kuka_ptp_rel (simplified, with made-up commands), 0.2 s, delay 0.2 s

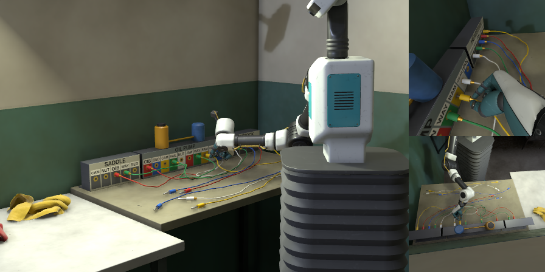R joints 7 43 79 -3 -77 150, 422 -667 870, 62 -35 -70, -65 -73 -21, 0, tips 15 38 124, 16 55 125, 6 43 73, -10 40 65, -21 39 59. Torso joints 360. Base. Camera 237 1723 1442, 9 -98 -20, -100 -9 -1

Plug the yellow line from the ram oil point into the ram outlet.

PTP_REL {A1 1.09, A2 -0.39, A3 -1.19, A4 -0.37, A5 0.42, A6 -0.64}
SET_thumb({thumb_x -1.4, thumb_y -8.9, thumb_z 5.4})
SET_index({index_x -2.7, index_y 9.5, index_z 5.3})
SET_middle({middle_x 0.1, middle_y 0.1, middle_z -2.0})
SET_ring({ring_x 0.1, ring_y 0.0, ring_z -2.4})
SET_little({little_x -0.1, little_y 1.1, little_z -2.0})
